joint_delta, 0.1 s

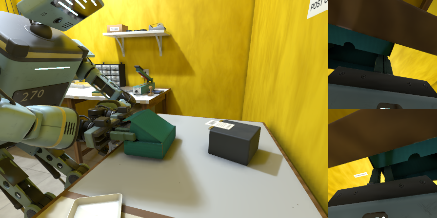R joints 116 34 -122 122 -25 -104 120, 569 -168 823, 99 -11 5, 11 99 7, 11. L joints 83 11 -84 104 -43 -87 88, 574 -27 824, 100 -3 5, 3 100 -7, 1. Torso joints 282. Base. Camera 763 -614 1028, -22 94 -26, 97 22 0

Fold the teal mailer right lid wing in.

R499500501501502499497499 L500500502501505502499499 B500500500
